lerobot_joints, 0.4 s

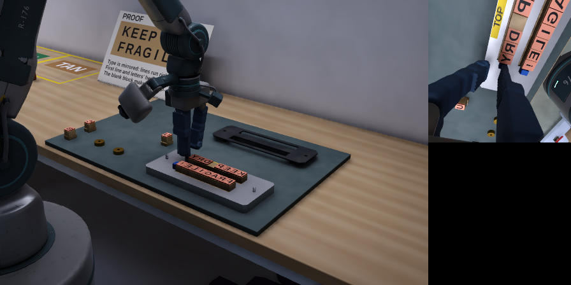R joints 2 19 123 0 39 -94, 462 -19 56, 0 0 -100, -100 -4 1, 19. Torso joints 125. Base. Camera -260 -699 523, 70 58 -41, 64 -77 1
{"j1.pos": 2.5, "j2.pos": 18.7, "j3.pos": 122.7, "j4.pos": -0.3, "j5.pos": 38.7, "j6.pos": -94.4, "grip.pos": 22, "t1.pos": 125.1, "forward.pos": 0.0, "left.pos": 0.0, "turn_left.pos": 0.0}

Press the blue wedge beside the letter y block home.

{"j1.pos": 2.6, "j2.pos": 18.8, "j3.pos": 123.2, "j4.pos": 0.0, "j5.pos": 38.3, "j6.pos": -94.7, "grip.pos": 22, "t1.pos": 124.5, "forward.pos": 0.0, "left.pos": 0.0, "turn_left.pos": 0.0}
